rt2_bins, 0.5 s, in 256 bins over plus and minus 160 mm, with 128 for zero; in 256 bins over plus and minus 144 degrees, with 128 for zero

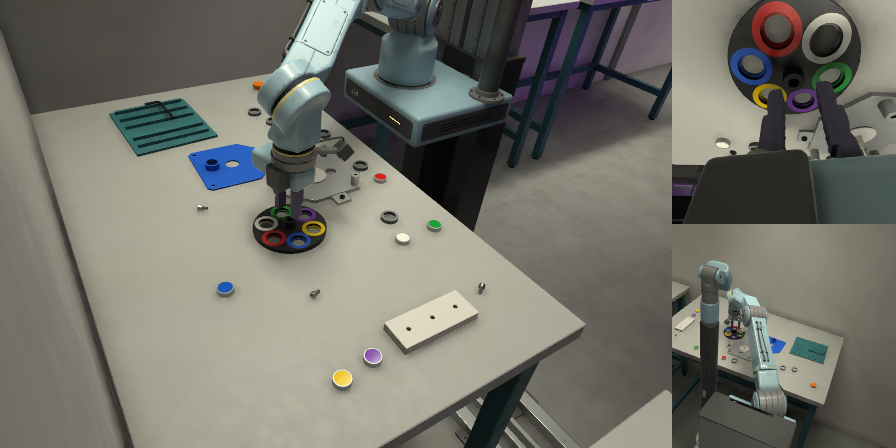R 616 422 48, 0 0 -100, 26 -97 0, 27. Base. Camera 923 1000 543, -44 -65 -62, -85 52 6

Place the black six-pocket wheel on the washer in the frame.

0 127 131 115 128 128 128 161 128 128 128
